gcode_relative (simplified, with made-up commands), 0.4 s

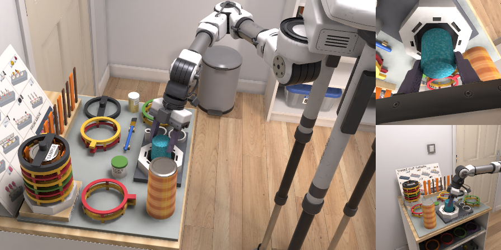R 581 111 114, 18 31 -93, -87 50 0, 55. Base. Camera 470 1077 1005, 3 -77 -64, -99 -11 8

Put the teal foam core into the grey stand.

G91 G1 X0.2 Y0.0 Z-9.5 A0.0 B0.0 C0.0 S49.0
